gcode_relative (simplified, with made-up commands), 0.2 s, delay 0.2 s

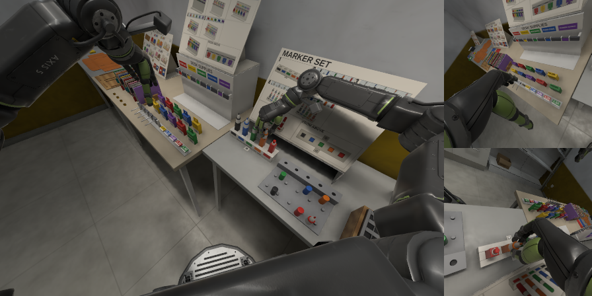R 492 -286 112, -1 -1 -100, 17 99 -1, 12, tips 14 32 124, 24 59 126, 6 59 125, -10 41 57, -21 40 52. L 555 98 301, 0 0 -100, -100 0 0, 96, tips 15 12 123, 21 -106 124, 4 -106 125, -13 -107 122, -28 -104 102. Base. Camera 99 -18 524, 64 -14 -75, -21 -98 0

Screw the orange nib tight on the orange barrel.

T1 G91 G1 X-0.7 Y0.6 Z-0.7 A0.1 B-0.1 C-16.4 S0.4
T1 M100 (middle) -0.4 1.0 -0.2
T1 M100 (ring) 0.2 1.1 -0.8
T2 G91 G1 X0.2 Y0.3 Z-0.1
